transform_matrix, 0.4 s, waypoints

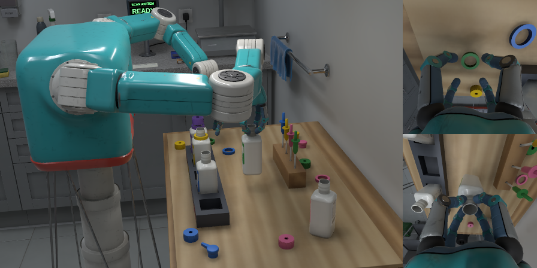R 444 -48 199, 0 0 -100, 76 -65 0, 20, tips 0 -16 122, 17 0 122, 0 17 122, -17 0 122. L 358 308 58, 0 -1 -100, 74 -67 1, 60, tips 0 36 123, 36 0 123, 0 -37 123, -37 0 123. Base. Camera 209 -1342 730, 7 92 -38, 99 -9 -5
right matrix: 0.648 0.762 0.002 0.444 0.762 -0.648 -0.001 -0.048 0.000 0.002 -1.000 0.199; gripper: 0.020; thumb: 0.000 -0.016 0.122; index: 0.017 0.000 0.122; middle: 0.000 0.017 0.122; ring: -0.017 0.000 0.122
left matrix: 0.667 0.745 0.002 0.358 0.745 -0.667 -0.007 0.308 -0.004 0.006 -1.000 0.058; gripper: 0.060; thumb: 0.000 0.036 0.123; index: 0.036 0.000 0.123; middle: 0.000 -0.037 0.123; ring: -0.037 0.000 0.123
base: 0.000 0.000 0.000

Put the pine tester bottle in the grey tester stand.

right matrix: 0.669 0.744 0.009 0.358 0.744 -0.669 -0.004 -0.009 0.003 0.010 -1.000 0.199; gripper: 0.005; thumb: 0.000 -0.002 0.114; index: -0.005 0.000 0.110; middle: 0.000 -0.006 0.109; ring: 0.005 0.000 0.110
left matrix: 0.673 0.739 0.010 0.358 0.739 -0.673 -0.009 0.308 0.000 0.013 -1.000 0.059; index: 0.037 0.000 0.123; middle: 0.000 -0.037 0.122
base: 0.001 0.000 0.000
